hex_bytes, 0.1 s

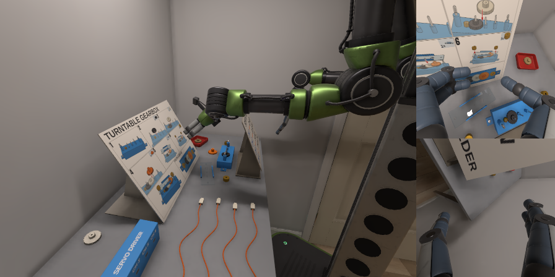R 311 291 920, -63 71 31, -63 -71 32, 126, tips 0 -75 146, 12 74 147, -12 74 147. L -56 275 715, -56 71 43, 53 -10 84, 48, tips 0 33 130, 12 -31 130, -12 -32 131. Base. Camera 443, 0 39 92, 100 -1 0

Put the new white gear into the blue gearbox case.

8008008008008008000008008008008008008008008008007FA6E37717FE7F77779F4800800800800800800800800800800800800
